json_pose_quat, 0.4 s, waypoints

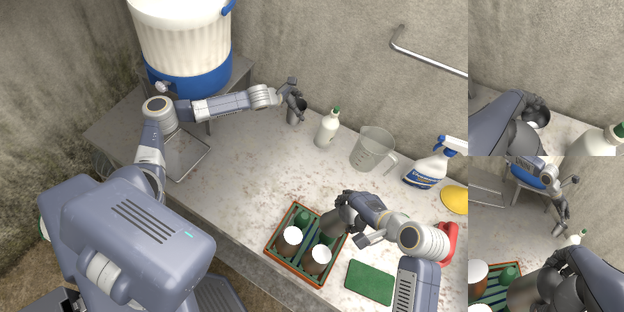R 520 -75 237, -7 12 -99, 37 93 9, 53, tips 15 13 124, 21 81 125, 4 81 125, -12 74 122, -27 76 109. L 719 321 171, 54 -50 -68, -60 -80 10, 96, tips 15 12 123, 21 -106 124, 4 -106 125, -12 -107 121, -28 -104 103. Base. Camera 107 -138 1009, 30 42 -85, 83 -56 1
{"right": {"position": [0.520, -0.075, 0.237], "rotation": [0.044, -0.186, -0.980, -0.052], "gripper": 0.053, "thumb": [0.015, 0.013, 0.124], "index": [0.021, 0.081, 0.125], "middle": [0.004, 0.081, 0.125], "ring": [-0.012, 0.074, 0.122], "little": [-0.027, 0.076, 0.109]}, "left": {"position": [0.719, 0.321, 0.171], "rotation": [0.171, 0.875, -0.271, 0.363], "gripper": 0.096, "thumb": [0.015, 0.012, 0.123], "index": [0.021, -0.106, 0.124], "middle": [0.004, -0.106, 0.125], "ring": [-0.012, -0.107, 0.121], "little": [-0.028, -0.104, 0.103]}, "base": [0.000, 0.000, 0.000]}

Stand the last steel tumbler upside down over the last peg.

{"right": {"position": [0.521, -0.078, 0.230], "rotation": [-0.003, -0.159, -0.987, -0.006], "gripper": 0.038, "thumb": [0.018, 0.045, 0.117], "index": [0.020, 0.062, 0.122], "middle": [0.005, 0.069, 0.123]}, "left": {"position": [0.764, 0.368, 0.137], "rotation": [0.071, 0.928, -0.222, 0.292], "middle": [0.004, -0.107, 0.125], "little": [-0.028, -0.105, 0.102]}}
